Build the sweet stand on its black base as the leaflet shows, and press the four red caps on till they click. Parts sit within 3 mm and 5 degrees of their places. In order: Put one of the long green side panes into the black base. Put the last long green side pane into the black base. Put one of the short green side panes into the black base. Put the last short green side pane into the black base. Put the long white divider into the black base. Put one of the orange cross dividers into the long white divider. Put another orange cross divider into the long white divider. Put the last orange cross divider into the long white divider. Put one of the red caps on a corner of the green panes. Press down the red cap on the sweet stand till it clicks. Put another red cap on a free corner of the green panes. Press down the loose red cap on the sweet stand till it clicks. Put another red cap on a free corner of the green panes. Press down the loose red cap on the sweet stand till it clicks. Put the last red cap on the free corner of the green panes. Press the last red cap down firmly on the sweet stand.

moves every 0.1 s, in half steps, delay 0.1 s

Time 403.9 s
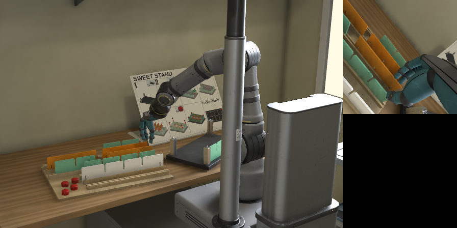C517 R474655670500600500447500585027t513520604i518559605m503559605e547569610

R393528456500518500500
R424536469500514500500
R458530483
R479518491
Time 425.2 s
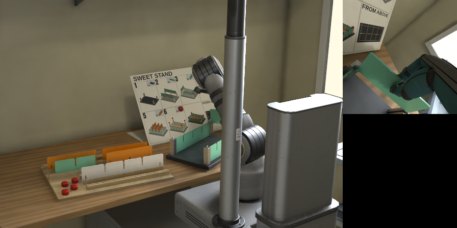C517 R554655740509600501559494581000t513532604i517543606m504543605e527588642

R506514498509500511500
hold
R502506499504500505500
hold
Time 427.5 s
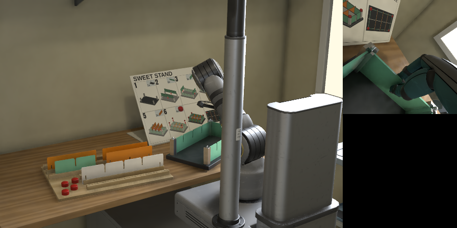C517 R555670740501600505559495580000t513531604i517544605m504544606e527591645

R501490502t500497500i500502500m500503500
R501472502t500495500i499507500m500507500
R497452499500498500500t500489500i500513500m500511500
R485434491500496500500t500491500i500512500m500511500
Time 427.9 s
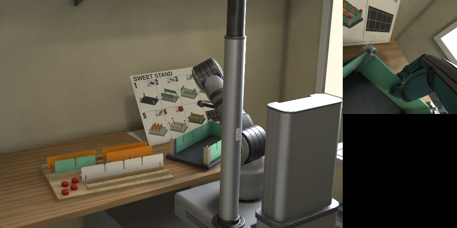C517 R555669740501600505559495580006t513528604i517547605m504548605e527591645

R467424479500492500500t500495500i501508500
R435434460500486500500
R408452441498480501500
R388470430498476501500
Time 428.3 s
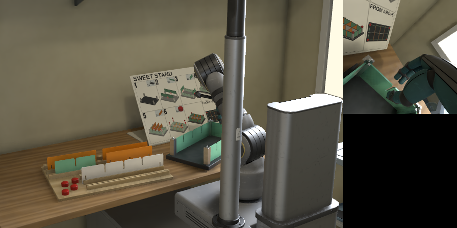C517 R550658737501600505556495583025t513520604i517558605m504558605e528585638

R381484424498474501500
R377492424498472501500
R376496422498472501500
R376498422498472501500
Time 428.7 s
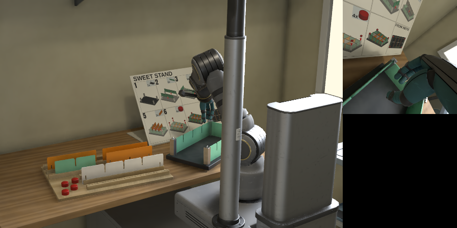C517 R531655726500600505544495590026t513520604i518559605m504559605e526579626

R376500422496472500500
R376500422496472500500
R377500424497472499500
R376500422498472501500
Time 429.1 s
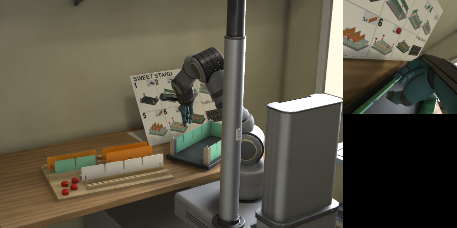C517 R510654713500600504529496596026t513520604i518559605m504559605e525577617

R376500422498472501500
R376500422498472501500
R377500424498472501500
R377500424497472499500
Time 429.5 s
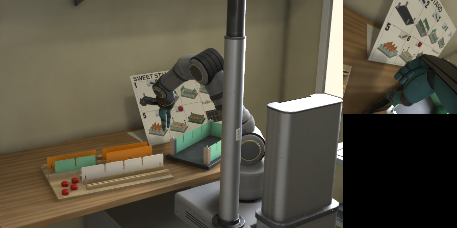C517 R490654701499600503514497599026t513520604i518559605m504559605e524577610

R376500422497472499500
R376500422497472499500e469518474
R376500422498472501500
R376500422498472501500
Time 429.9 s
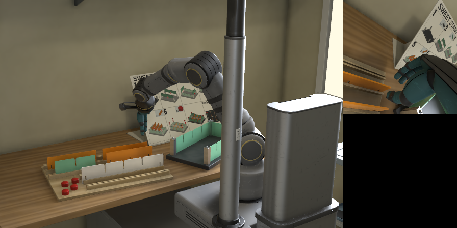C517 R469654689500600502498498600026t513520604i518559605m504559605e520578606

R376500422498472501500
R377500424498472501500
R377500424498472501500
R377504424498472501500
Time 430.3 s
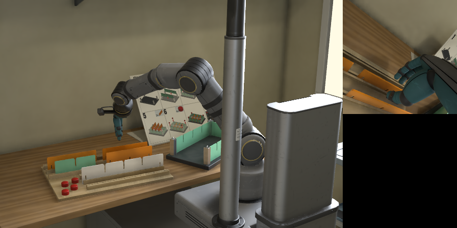C517 R448654676500600501482499598026t513520604i518559605m504559605e514583603

R379506423498472501500
R379514425498472501500
R385522429498474501500
R411532444498480501500
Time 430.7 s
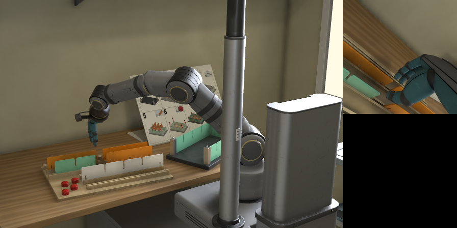C517 R428655664500600501467499594026t513520604i518559605m504559605e506590603

R438536461498486501500
R468528481
hold
hold
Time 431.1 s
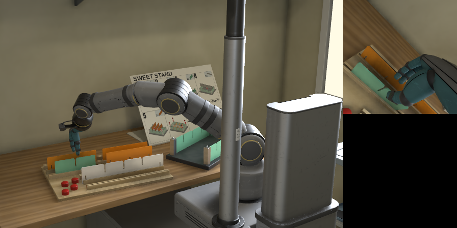C517 R415661656500600500459500591026t513520604i518559605m504559605e500598604

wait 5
R503498501
hold
hold
hold
R501524502t500505500i500495500m500495500
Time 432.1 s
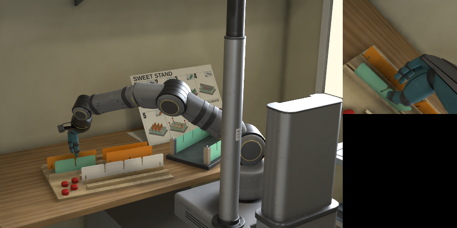C517 R415661656500600500458500591026t513520604i518559605m504559605e499598604

R499548503
R499562503t500505500i500494500m500495500
R499556503501500502500t500504500i500494500m500494500
R501538502t500504500i500494500m500495500
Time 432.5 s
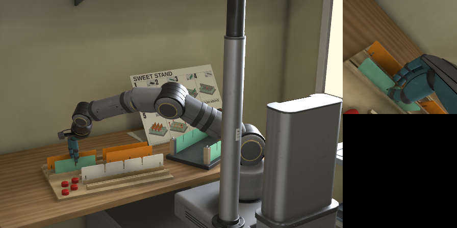C517 R414668656500600500458500591015t513525604i518553606m504554605e498600604

Rt500504500i500494500m500494500
Rt500504500i500494500m500494500
Rt500504500i500494500m500494500
Rt500504500i500495499m500494499
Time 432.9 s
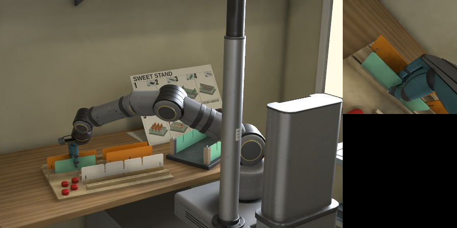C517 R414672656499600500458500591004t513529604i518546606m504546606e497602603

Rt500504500i500496499
Rt500502499i500497499m500499499
Rt501507498i500495499m500498499
Rt501511496i499492497m500497498
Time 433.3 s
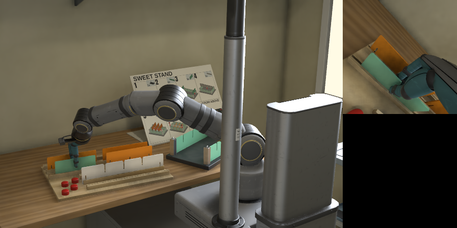C517 R414672656499600500458500591000t513531605i518543606m504544605e497602603

hold
Rt501512496i499492497m500495498
R503496501
R503490501
R503480501m501497499
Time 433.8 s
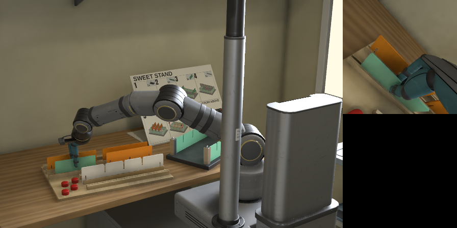C517 R414672656499600500458500591000t513531605i518542605m503542605e497602603

R503464501
R502446499
R501426502
R501410502
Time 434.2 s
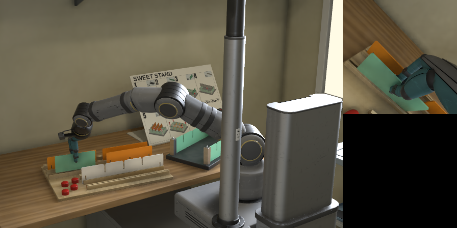C517 R415666656499600500458500591000t513531605i518541605m504543606e498600603

R501410502
R503418501
R503446501
R503470501
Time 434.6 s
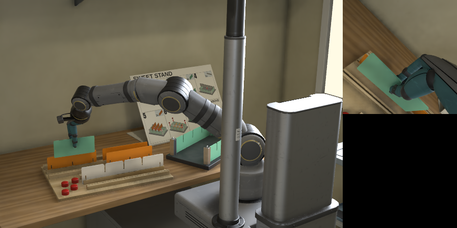C517 R414652656499600500458500591000t513531605i518541605m504543606e501596604

hold
hold
hold
hold
R524492510499508498500
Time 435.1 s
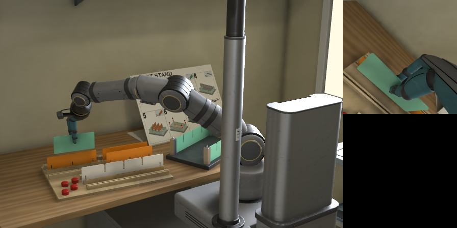C517 R415650656499600500458500591000t513531605i518541605m504543606e501595605

R550484516501516497500
R585482527501526497500
R610484534501534497500
R626490542502540495500
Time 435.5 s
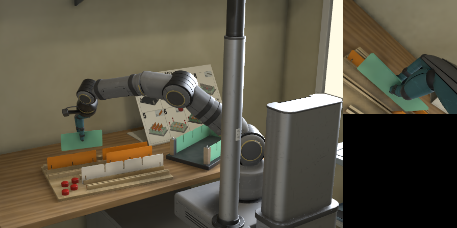C517 R423648659500600501467500594000t513531605i518541605m504543606e504592603

R633494544502542495500
R638498544501544493500t502513496i499494498m500496498e551458481
R638498544500544494500e550464485
R638500544500544494500
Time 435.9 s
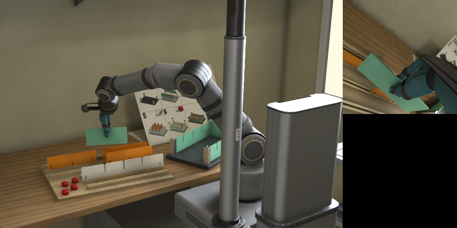C517 R444647665503600501489499599000t513531605i518542605m504543606e513583600

R639500546500544494500
R639500546500544494500
R639498546500544494500
R638500544500542494500
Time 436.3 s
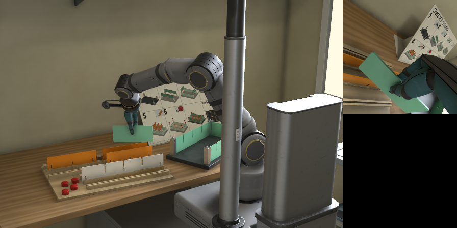C517 R467647672505600500514500599000t513532605i517542605m504543606e521578599

R638500544500542494500
R638500544500544494500
R639500546500544494500
R639502546499544492500
